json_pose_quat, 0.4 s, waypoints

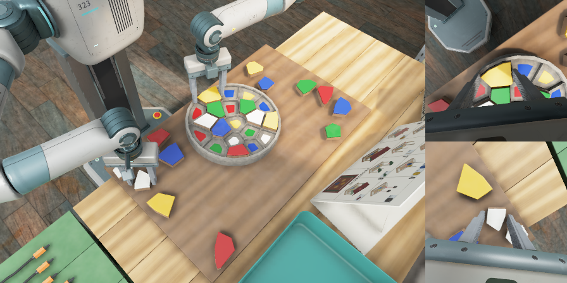R 490 -218 40, 0 0 -100, -70 -72 0, 55. L 415 121 64, -1 0 -100, 44 90 0, 80. Base. Camera 917 -364 879, -38 38 -84, 71 70 0
{"right": {"position": [0.490, -0.218, 0.040], "rotation": [0.002, 0.926, -0.377, 0.001], "gripper": 0.055}, "left": {"position": [0.415, 0.121, 0.064], "rotation": [0.003, -0.225, -0.974, -0.001], "gripper": 0.080}, "base": [0.000, 0.000, 0.000]}

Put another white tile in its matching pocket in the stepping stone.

{"right": {"position": [0.490, -0.219, 0.042], "rotation": [0.001, 0.926, -0.377, 0.001], "gripper": 0.033}, "left": {"position": [0.415, 0.121, 0.065], "rotation": [0.004, -0.225, -0.974, -0.001], "gripper": 0.090}}
